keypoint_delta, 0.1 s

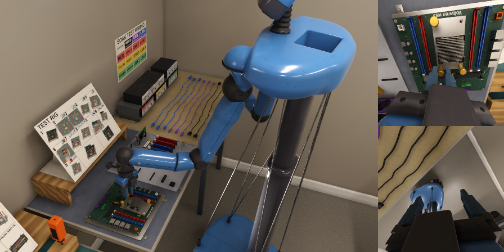R 324 1083 1772, 0 100 0, 77 0 64, 94. L -221 1112 1029, 0 100 0, -58 0 -81, 18. Base. Camera 1178, 3 58 82, 100 -5 0

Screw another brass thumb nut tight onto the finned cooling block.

R500500500 L500501500510499515489499486 B500500500
